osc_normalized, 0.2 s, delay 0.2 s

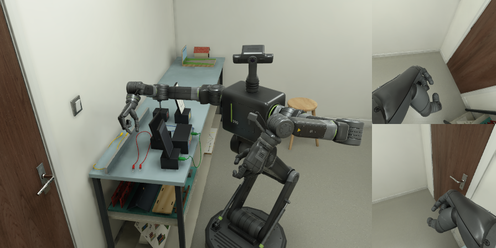R 562 -256 351, 7 61 -79, 100 -8 2, 9, tips 15 30 124, 15 64 125, 7 44 74, -10 40 66, -22 39 59. L 510 301 387, 17 -70 -70, -81 -50 31, 14, tips 17 -27 106, 17 -67 107, 6 -44 74, -10 -41 67, -22 -39 60. Base. Camera 1245 889 1078, -58 -66 -47, -73 68 -5

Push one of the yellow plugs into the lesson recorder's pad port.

[-0.125, -0.253, 0.024, -0.002, 0.012, -0.131, 0.81, 0.000, 0.000, 0.000, 0.000, 0.000, 0.000, 0.000, 0.000, 0.000, 0.000, 0.000, 0.000, 0.000, 0.000, 0.000, -0.003, -0.002, 0.002, 0.000, 0.000, 0.000, 0.72, 0.000, 0.000, 0.000, 0.000, 0.000, 0.000, 0.000, 0.000, 0.000, 0.000, 0.000, 0.000, 0.000, 0.000, 0.000, 0.000, 0.000, 0.000]
